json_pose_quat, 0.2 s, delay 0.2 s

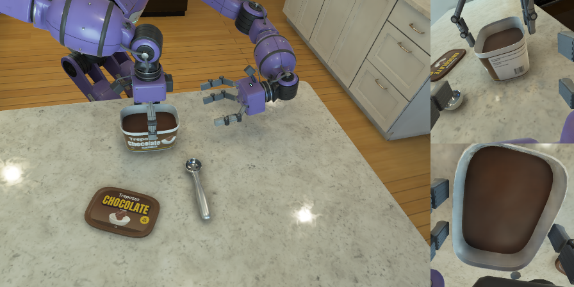R 408 -378 77, 0 0 -100, 66 -75 0, 127. L 529 -258 101, -69 -69 -23, -68 72 -10, 128. Camera 805 -908 741, -22 63 -75, 88 46 13
{"right": {"position": [0.408, -0.378, 0.077], "rotation": [0.001, -0.935, -0.354, 0.000], "gripper": 0.127}, "left": {"position": [0.529, -0.258, 0.101], "rotation": [0.562, 0.259, -0.739, 0.267], "gripper": 0.128}}

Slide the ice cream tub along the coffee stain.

{"right": {"position": [0.408, -0.377, 0.077], "rotation": [0.000, -0.935, -0.355, 0.000], "gripper": 0.092}, "left": {"position": [0.529, -0.257, 0.101]}}
